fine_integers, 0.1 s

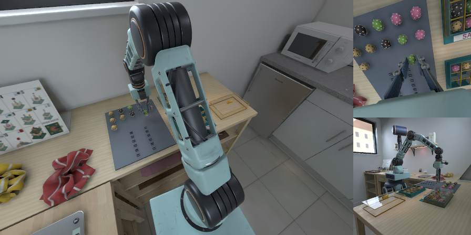R 556 89 79, 1 -1 -100, 11 -99 1, 27. Base. Camera -7 108 626, 62 -23 -75, -35 -93 0
55613,8930,7899,31292,1655,213,2697,0,0,0

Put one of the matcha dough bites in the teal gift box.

54510,3946,9576,31305,1642,167,2573,1,-3,0
